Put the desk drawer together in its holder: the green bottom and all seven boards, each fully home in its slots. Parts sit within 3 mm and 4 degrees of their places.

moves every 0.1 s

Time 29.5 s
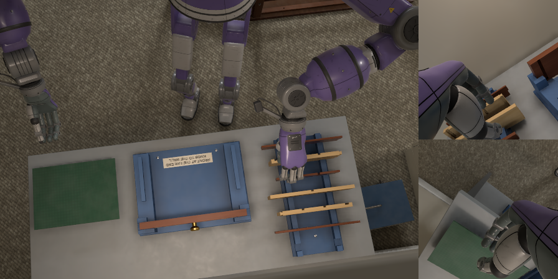C577 R386765309513527405496596527016t515531624i521562625m504563625r488563622e371687408 L552763290500597476488524596032t515477625i521430626m504429625r488429622e612701361

L541510520515499500500
L535515517513499500500
L527520512511499500500
L517523508508500500500
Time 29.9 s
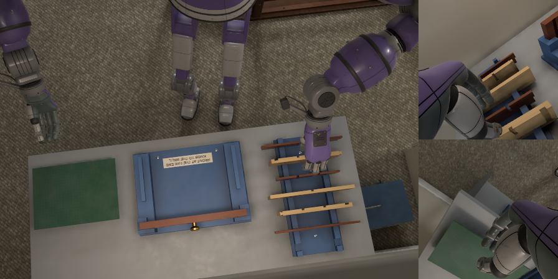C577 R386765309513527405496596527016t515531624i521562625m504563625r488563622e371687408 L567769298501600495487505599032t515477625i521430626m504429625r488429622e618691368

L509521504504500500500
L504514502502500501500
L501508501
L500503500
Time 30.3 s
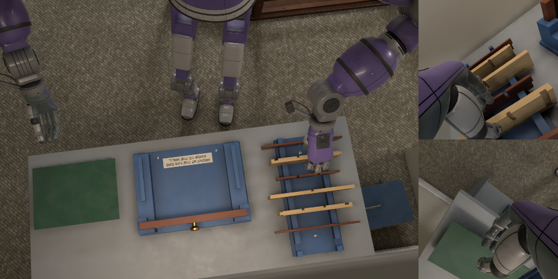C577 R386765309513527405496596527016t515531624i521562625m504563625r488563622e371687408 L570776300500600500487500599032t515477625i521430626m504429625r488429622e618693369

hold
hold
L500504500
L500508500
